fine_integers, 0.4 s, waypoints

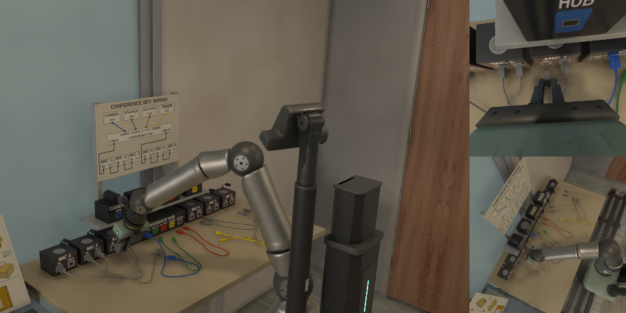R 589 186 38, 49 0 -87, 0 -100 0, 14. Base. Camera -650 1101 806, 62 -73 -28, -76 -65 4
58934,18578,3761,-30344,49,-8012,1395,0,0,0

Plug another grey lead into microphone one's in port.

59591,18572,3613,-30314,51,-8068,0,5,-2,-1
